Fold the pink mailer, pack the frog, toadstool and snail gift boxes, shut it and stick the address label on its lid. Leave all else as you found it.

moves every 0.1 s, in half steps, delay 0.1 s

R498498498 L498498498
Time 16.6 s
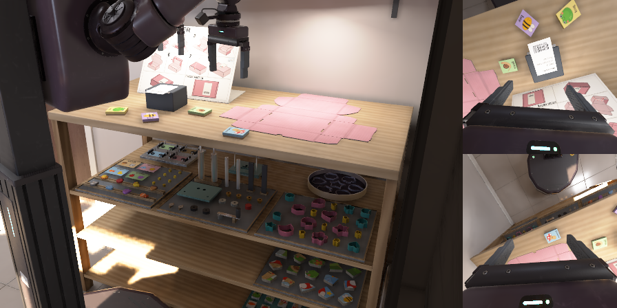C525 R495577549500600500429500571110e508497476 L443582652500600500429500571110e375500622

B503497498
B511489492
B521479484
B530470476
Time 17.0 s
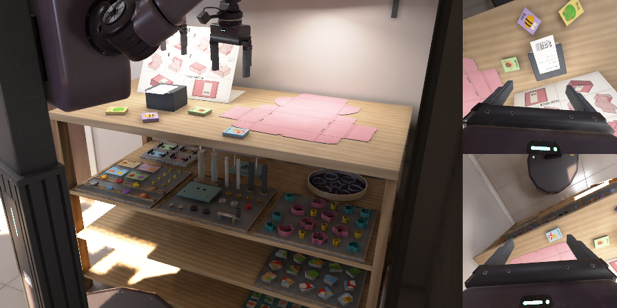C525 R501577547501600500431501572110e514497474 L451581651501600500431501572110e385500622

R514506495 B536464471
B538461470
B537462471
B533467474
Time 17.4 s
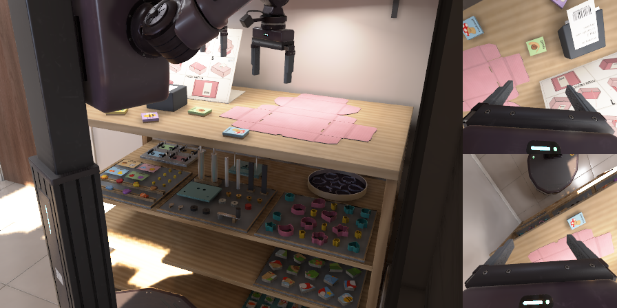C525 R531578536499600500438500579110e534497462 L491582644499600500438500579110e419500622

B526474479
B517483486
B507492494
hold
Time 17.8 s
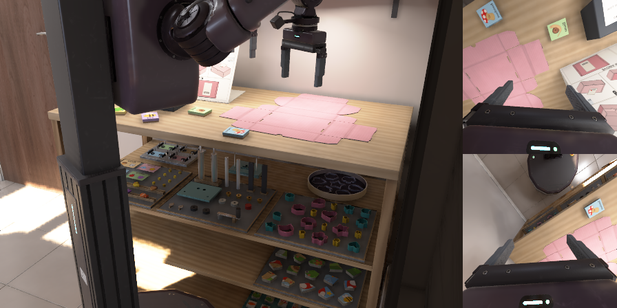C525 R543578529500600500442500581110e543497455 L508582639499600500442500581110e435499621

hold
hold
hold
hold
